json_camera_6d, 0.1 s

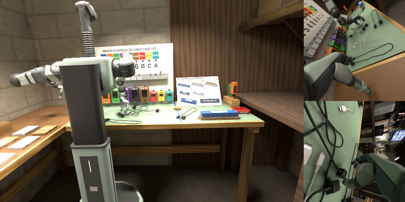R -237 81 1280, -29 95 -14, 72 12 -68, 45, tips 13 10 104, 20 68 105, 5 67 105, -8 34 56. L -728 -27 1310, 5 96 26, -92 15 -36, 81, tips 13 10 103, 18 -89 104, 3 -90 105, -11 -90 102. Base. Camera 447, -5 -97 -25
{"right": {"position": [-0.237, 0.081, 1.280], "rotation": [0.628, 0.294, 0.720, 0.723, 0.122, -0.680], "gripper": 0.045, "thumb": [0.013, 0.010, 0.104], "index": [0.020, 0.068, 0.105], "middle": [0.005, 0.067, 0.105], "ring": [-0.008, 0.034, 0.056]}, "left": {"position": [-0.728, -0.027, 1.310], "rotation": [0.384, 0.218, -0.897, -0.922, 0.148, -0.359], "gripper": 0.081, "thumb": [0.013, 0.010, 0.103], "index": [0.018, -0.089, 0.104], "middle": [0.003, -0.090, 0.105], "ring": [-0.011, -0.090, 0.102]}, "base": [0.000, 0.000, 0.000]}

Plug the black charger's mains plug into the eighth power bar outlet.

{"right": {"position": [-0.240, 0.088, 1.276], "rotation": [0.533, 0.387, 0.752, 0.787, 0.100, -0.609], "gripper": 0.041, "thumb": [0.013, 0.011, 0.104], "index": [0.020, 0.067, 0.105], "middle": [0.006, 0.065, 0.105], "ring": [-0.008, 0.033, 0.055]}, "left": {"position": [-0.728, -0.027, 1.309], "rotation": [0.385, 0.217, -0.897, -0.921, 0.149, -0.359], "gripper": 0.081, "thumb": [0.013, 0.010, 0.103], "index": [0.018, -0.089, 0.104], "middle": [0.003, -0.089, 0.105], "ring": [-0.011, -0.090, 0.102]}, "base": [0.000, 0.000, 0.000]}
